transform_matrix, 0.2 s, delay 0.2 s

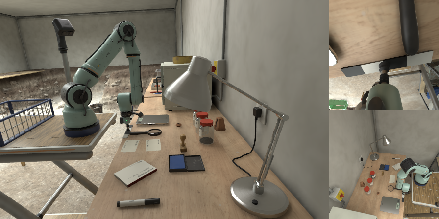R 452 120 4, 0 0 -100, 0 -100 0, 0. Camera 705 -981 469, -2 96 -29, 100 1 -5
matrix: 1.000 0.002 0.000 0.452 0.002 -1.000 -0.002 0.120 0.000 0.002 -1.000 0.004; gripper: 0.000

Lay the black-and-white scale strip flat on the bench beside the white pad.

matrix: 1.000 0.006 0.000 0.457 0.006 -1.000 -0.003 0.118 0.000 0.003 -1.000 0.025
